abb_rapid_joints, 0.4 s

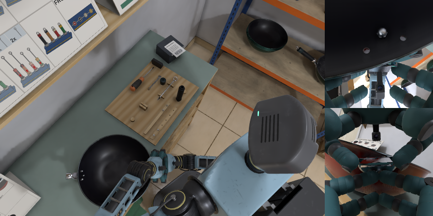R joints -16 -7 -36 70 137 -51 -85, 296 176 52, 43 85 31, 79 -52 31, 0, tips 19 -7 109, 19 8 109, -19 6 110, -19 -6 112. L joints 44 81 -85 143 -107 42 17, 248 123 77, -2 -57 -82, 79 -52 34, 30, tips 19 23 109, 19 -23 109, -19 -23 109, -19 23 109. Torso joints 777. Base. Camera 105 348 1090, 32 -34 -88, -60 -80 9
T_ROB_R: MoveAbsJ [-16.4,-6.7,-36.0,70.4,137.2,-50.8,-85.3], vmax, fine, tool0;
T_ROB_R: g_MoveTo 0.0;
T_ROB_R: Set_thumb [18.6,-7.3,109.3];
T_ROB_R: Set_index [18.6,7.8,109.4];
T_ROB_R: Set_middle [-18.6,6.5,110.4];
T_ROB_R: Set_ring [-18.6,-6.5,112.5];
T_ROB_L: MoveAbsJ [43.8,80.8,-84.7,142.5,-106.6,42.0,17.0], vmax, fine, tool0;
T_ROB_L: g_MoveTo 29.8;
T_ROB_L: Set_thumb [18.6,22.8,109.2];
T_ROB_L: Set_index [18.6,-23.1,109.3];
T_ROB_L: Set_middle [-18.6,-23.0,109.1];
T_ROB_L: Set_ring [-18.6,22.8,109.2];
Set_torso [777.4];
Set_base [0.0,0.0,0.0];

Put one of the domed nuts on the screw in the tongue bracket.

T_ROB_R: Set_thumb [18.6,-3.6,106.8];
T_ROB_R: Set_index [18.6,2.0,104.5];
T_ROB_R: Set_middle [-18.6,4.3,109.0];
T_ROB_R: Set_ring [-18.6,-4.6,111.6];
T_ROB_L: MoveAbsJ [43.6,80.1,-84.9,142.4,-108.0,41.9,17.9], vmax, fine, tool0;
T_ROB_L: g_MoveTo 23.7;
T_ROB_L: Set_thumb [18.6,17.8,109.2];
T_ROB_L: Set_index [18.6,-18.1,109.3];
T_ROB_L: Set_middle [-18.6,-18.0,109.1];
T_ROB_L: Set_ring [-18.6,17.8,109.2];
Set_base [0.0,-0.1,0.0];
